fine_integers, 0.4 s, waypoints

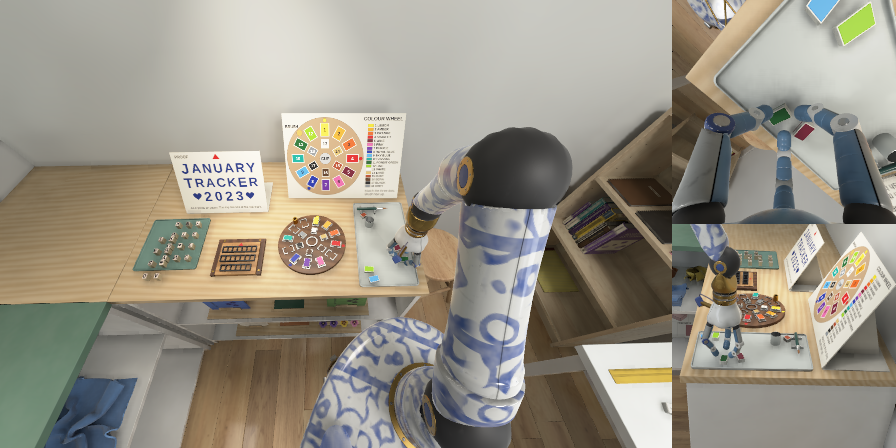R 427 124 38, -1 0 -100, 70 72 0, 30, tips 0 -23 147, 19 11 146, -20 12 147. Base. Camera 6 179 746, 52 22 -82, 39 -92 0
42654,12431,3781,-11811,-29042,27,2986,0,-2336,14692,1946,1088,14622,-1992,1177,14677,0,0,0

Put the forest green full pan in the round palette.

42687,12355,2154,-11656,-29110,36,2997,0,-2334,14696,1917,1093,14586,-1987,1134,14682,13,27,0
